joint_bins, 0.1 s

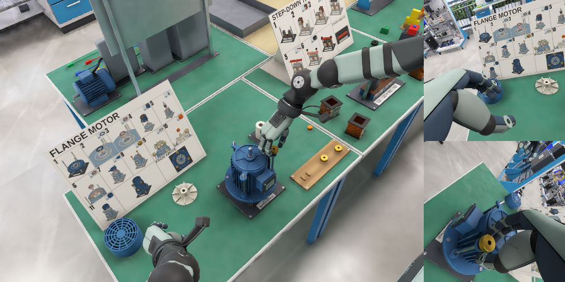R joints 128 28 26 90 1 -40 -88, 532 -142 187, 1 -1 -100, 13 99 0, 28, tips 13 19 105, 21 60 106, 5 60 106, -8 34 55. L joints 126 65 59 128 54 24 3, 503 225 229, 22 -46 -86, -90 -43 0, 38, tips 13 -14 104, 20 -65 106, 5 -65 106, -8 -34 56. Torso joints 747. Base. Camera 179 297 902, 53 -35 -77, -64 -76 -10

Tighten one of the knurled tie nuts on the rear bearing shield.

119 116 124 105 116 95 106 87 128 128 128 128 128 128 128 128 128 128 128 128 128 128 128 128 128 128 128 121 128 128 128 128 128 128 128 128 128 128 128 128 128 128 128 128
